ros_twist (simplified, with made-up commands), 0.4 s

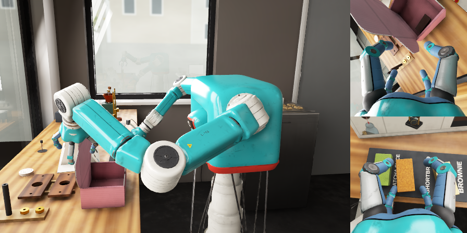R 424 -396 43, 69 7 -72, -44 -75 -49, 81, tips 0 -48 123, 47 0 123, 0 47 123, -47 0 123. L 550 188 257, 13 -56 -82, -99 2 -17, 83, tips 0 48 123, 48 0 123, 0 -48 123, -48 0 123. Base. Camera 354 1053 571, -12 -96 -24, -99 12 1

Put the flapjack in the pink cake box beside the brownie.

right_twist: {linear: {x: 0.004, y: -0.020, z: -0.002}, angular: {x: 0.00, y: 0.00, z: 0.00}}
right_gripper: {position: 0.082}
right_thumb: {thumb_x: 0.000, thumb_y: 0.000, thumb_z: 0.000}
right_index: {index_x: 0.000, index_y: 0.000, index_z: 0.000}
right_middle: {middle_x: 0.000, middle_y: 0.000, middle_z: 0.000}
right_ring: {ring_x: 0.000, ring_y: 0.000, ring_z: 0.000}
left_twist: {linear: {x: 0.000, y: 0.000, z: 0.000}, angular: {x: 0.00, y: 0.00, z: 0.00}}
left_gripper: {position: 0.083}
left_thumb: {thumb_x: 0.000, thumb_y: 0.000, thumb_z: 0.000}
left_index: {index_x: 0.000, index_y: 0.000, index_z: 0.000}
left_middle: {middle_x: 0.000, middle_y: 0.000, middle_z: 0.000}
left_ring: {ring_x: 0.000, ring_y: 0.000, ring_z: 0.000}
cmd_vel: {linear: {x: 0.000, y: 0.000}, angular: {z: 0.000}}
